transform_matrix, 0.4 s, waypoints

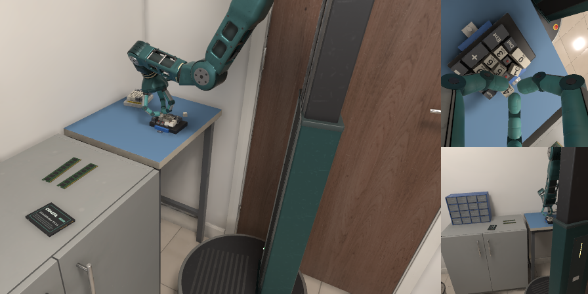R 398 -166 58, -32 15 -93, -11 97 19, 15, tips 0 -18 137, 12 7 134, -14 8 137. Base. Camera 43 939 632, 10 -85 -52, -98 -17 9
matrix: -0.939 -0.110 -0.325 0.398 -0.166 0.975 0.149 -0.166 0.300 0.194 -0.934 0.058; gripper: 0.015; thumb: 0.000 -0.018 0.137; index: 0.012 0.007 0.134; middle: -0.014 0.008 0.137
base: 0.000 0.000 0.000

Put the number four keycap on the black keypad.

matrix: -0.897 -0.184 -0.403 0.387 -0.251 0.961 0.119 -0.165 0.365 0.207 -0.907 0.050; gripper: 0.001; thumb: 0.000 -0.015 0.135; middle: -0.011 0.004 0.135
base: 0.000 0.000 -0.001
